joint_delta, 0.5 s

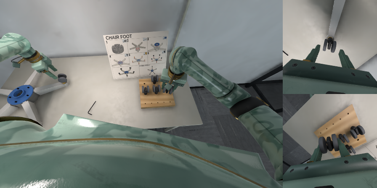R joints 55 22 -62 107 110 -139 -51, 410 -82 165, 0 0 -100, 10 99 0, 46. L joints 65 73 -79 54 118 -84 -51, 407 652 128, 1 -1 -100, 81 58 0, 62. Torso joints 380. Base. Camera 114 12 617, 45 9 -89, 19 -98 0

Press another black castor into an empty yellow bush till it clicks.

R504498496497502498504490 L500498500495501500497500 B496538557
